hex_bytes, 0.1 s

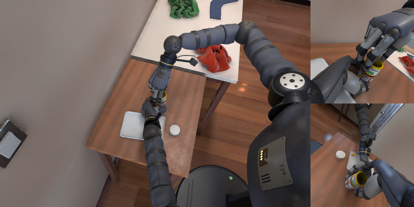R 68 731 522, 1 100 0, -44 1 -90, 54, tips 15 12 124, 24 81 126, 6 82 126, -10 40 66, -22 39 60. L 65 803 520, 56 52 64, 75 0 -66, 39, tips 16 -16 124, 24 -70 125, 7 -70 125, -10 -43 55, -22 -42 51. Base. Camera 1628, 5 84 54, 100 -6 0

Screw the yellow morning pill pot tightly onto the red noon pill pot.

8077FC80380180158E6F5800800800800800800800800800800800800800800800800800800800800800BE9800800800800800800800800800800800800800800800800800800
